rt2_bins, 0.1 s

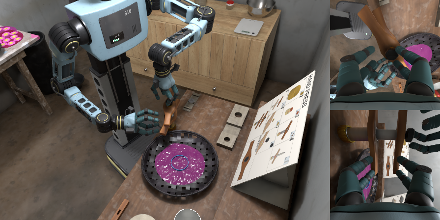R 425 -115 921, 65 75 -10, 7 8 99, 49, tips 19 -33 131, 19 33 131, -19 34 132, -19 -33 131. L 404 -31 994, -1 2 -100, 100 8 0, 42, tips 19 29 131, 19 -29 131, -19 -28 130, -19 28 131. Base. Camera 1025 -522 1745, -55 42 -72, 67 74 -8

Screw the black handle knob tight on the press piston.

0 128 128 128 128 128 128 142 128 128 128 128 128 128 128 128 128 128 128 128 128 128 130 128 128 128 158 128 129 128 128 127 128 128 127 128 128 129 128 128 128 128
